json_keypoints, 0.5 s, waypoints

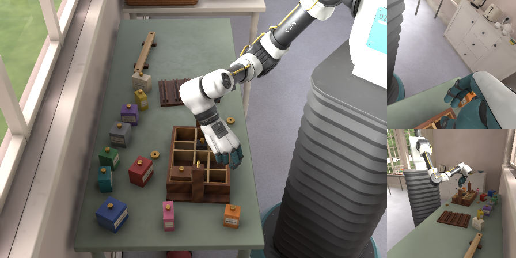R 354 -230 119, -10 7 -99, 23 97 5, 22, tips 15 29 124, 24 65 126, 7 65 125, -10 40 66, -21 39 59. Base. Camera 1028 226 1030, -54 -47 -70, -66 75 0
{"arm": {"points": [366.0, -239.2, 238.6, 349.5, -250.5, 118.5, 359.1, -210.1, 120.5], "thumb": [15.0, 28.6, 124.3], "index": [24.2, 65.4, 125.7], "middle": [6.6, 64.8, 125.5], "ring": [-9.7, 40.4, 65.8], "little": [-21.4, 39.0, 59.5]}, "base": [0.0, 0.0, 0.000]}

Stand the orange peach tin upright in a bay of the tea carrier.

{"arm": {"points": [466.2, -160.6, 228.9, 436.4, -161.1, 110.8, 458.2, -125.7, 112.5], "thumb": [14.9, 28.1, 124.3], "index": [24.2, 66.2, 125.5], "ring": [-9.8, 40.3, 65.6], "little": [-21.2, 39.0, 59.5]}, "base": [0.1, 0.0, 0.000]}
